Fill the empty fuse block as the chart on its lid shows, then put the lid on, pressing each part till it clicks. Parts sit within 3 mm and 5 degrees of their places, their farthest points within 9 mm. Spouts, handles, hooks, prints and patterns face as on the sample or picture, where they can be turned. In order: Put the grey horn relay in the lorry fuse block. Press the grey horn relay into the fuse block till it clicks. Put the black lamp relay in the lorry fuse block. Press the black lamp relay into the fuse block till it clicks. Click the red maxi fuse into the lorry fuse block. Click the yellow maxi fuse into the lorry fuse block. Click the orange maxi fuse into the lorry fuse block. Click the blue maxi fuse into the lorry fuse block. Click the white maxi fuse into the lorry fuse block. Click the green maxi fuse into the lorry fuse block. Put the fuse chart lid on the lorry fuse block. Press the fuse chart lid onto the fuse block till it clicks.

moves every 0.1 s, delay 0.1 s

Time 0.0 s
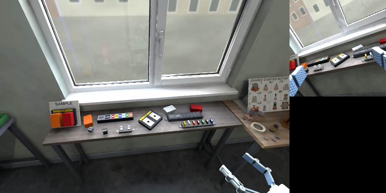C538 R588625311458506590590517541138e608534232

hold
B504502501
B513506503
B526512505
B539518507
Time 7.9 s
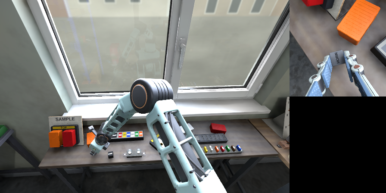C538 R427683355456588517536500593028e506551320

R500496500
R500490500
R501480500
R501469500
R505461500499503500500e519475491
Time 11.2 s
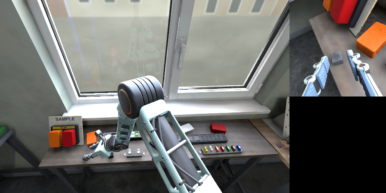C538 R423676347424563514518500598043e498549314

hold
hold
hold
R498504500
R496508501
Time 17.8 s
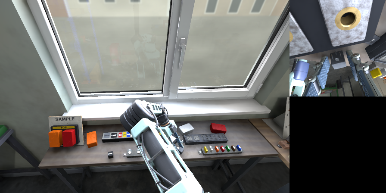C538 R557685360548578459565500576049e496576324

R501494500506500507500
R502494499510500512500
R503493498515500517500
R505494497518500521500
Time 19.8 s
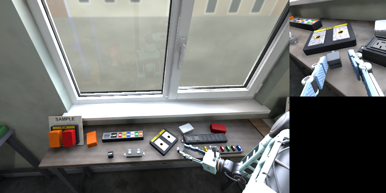C538 R563686355428531562565500576049e609577304

R500502499505500506500
R500501500
hold
hold
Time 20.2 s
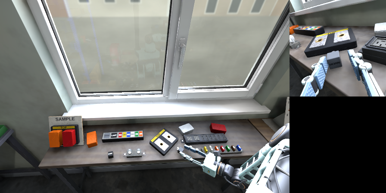C538 R563687355426524563565500576049e611582302

hold
R497500499
R495500499
R494501499500501500500
R494501499
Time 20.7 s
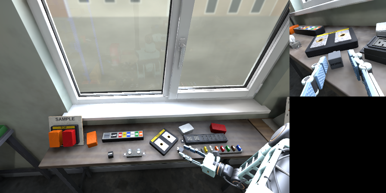C538 R562687355426524563565500576049e611582303

hold
hold
hold
R500500500500500500460
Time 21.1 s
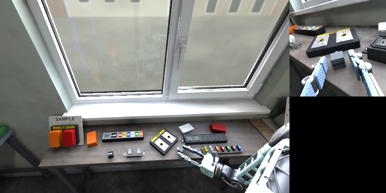C538 R561687354427524564566500575049e611582303

R500500500500500500460
R500500500500500500460
R500500500500500500461
hold
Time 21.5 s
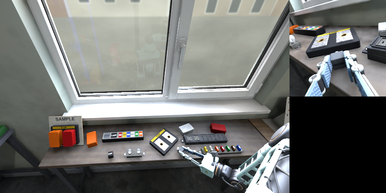C538 R561687354427524564566500575029e611582303

hold
R500497500
R499491500
R500481500499500499500
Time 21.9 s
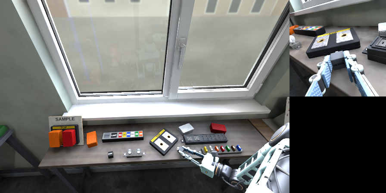C538 R561686354427524564566500575028e610580302

R501471501498500499500
R502467505493503497500
R505472511485507493500
R508480514480509490500
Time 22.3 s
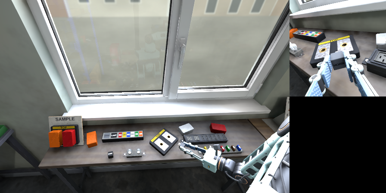C538 R562672358434540563571506570028e604560302

R509486515477510489500
R509489516476511489500
R508491515476511489500
R508493515476511489500
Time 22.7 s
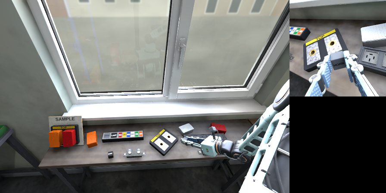C538 R567668364452571552583516554028e584537303

R509494515477511489500
R508494516477510489500e444483513
R508494516476511489500
R507495516476511488500
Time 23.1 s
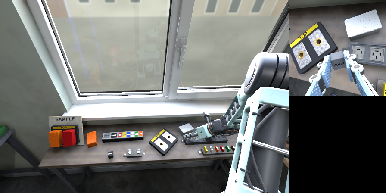C538 R571666370473592528592517535028e561529308

R508496515476511488500
R508497514476511488500
R508498513476511488500
R508500511477510489500
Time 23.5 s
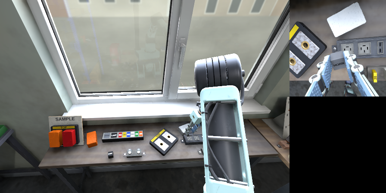C538 R575664376490600501598510517028e539539320

R508503511478509490500
R507506508483507492500
R503509504491504495500
R501508500497502498500
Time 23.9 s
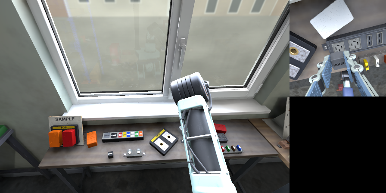C538 R578666379501597477600500506028e535556329

hold
hold
R500500500
hold
R500502500
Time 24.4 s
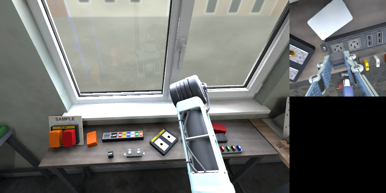C538 R578667380501597477600500505028e535557330

R501506500499500500500
R501510499
R501514499
R501514498
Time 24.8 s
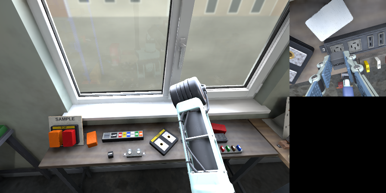C538 R578671379501597476600500505028e535559331

R501512499
R500506500
R500502500
hold
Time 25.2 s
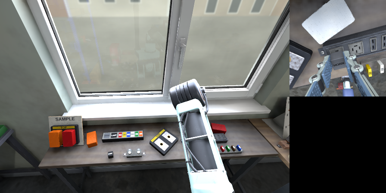C538 R578674379501597476600500505028e535561332

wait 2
R500500501499500500500
R500501501
R501504500
R501506500
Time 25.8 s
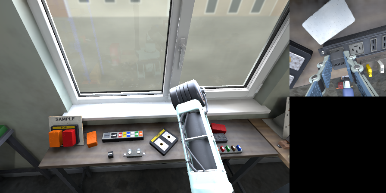C538 R578675379501597475600500505028e536562332

R500508500
R500510500
R500510500
hold
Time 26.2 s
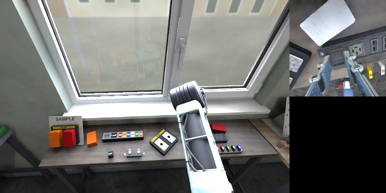C537 R579677379501597475600500505028e536564333

R500505500
R500502500
hold
R500501500
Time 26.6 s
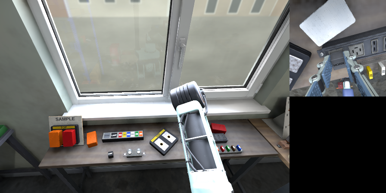C538 R579676379501597475600500505028e536563333

hold
hold
R500501500500500500510
R500501500500500500506
hold
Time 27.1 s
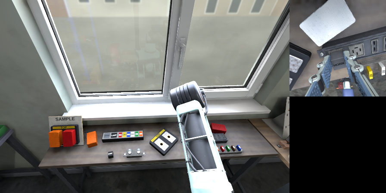C538 R579677379501597475600500505034e536563333

hold
R499498500
R499494500
R500489498
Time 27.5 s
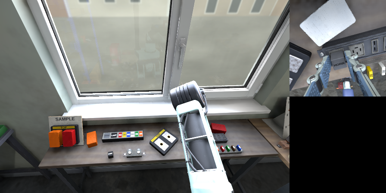C538 R578676379501597475600500505034e536563332

R501485494
R501487491
R500492491
R500498492
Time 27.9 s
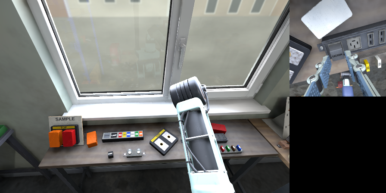C538 R579671376501597475600500505034e535557330

hold
hold
hold
R500500500500500500466
hold
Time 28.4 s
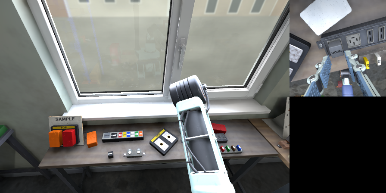C538 R579671375501597475600500505034e534557330

hold
hold
hold
hold
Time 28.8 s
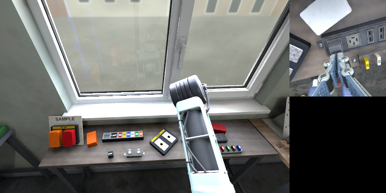C538 R579671375501597475600500505000e534557330

R500502500
R499504500
R499507500
R500508500
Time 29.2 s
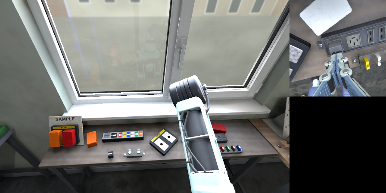C538 R578672375501597475600500505000e534557330

R501508500
R501509501
R501512500
R501514499499500499500
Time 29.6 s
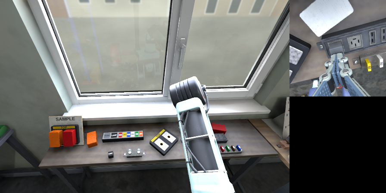C537 R578673376501597476600500505000e535558331

R501517498
R501519497
R502520496
R502520496
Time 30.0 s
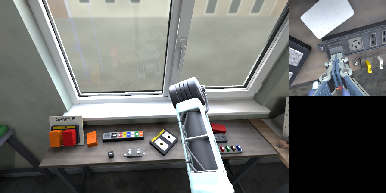C537 R578673377502597477600500505000e535559332

hold
hold
hold
R501521497
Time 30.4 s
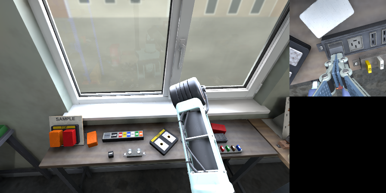C537 R579674377501597476600500506000e535559332

R501523496
R502524496
R502525496498500500500
R502525497
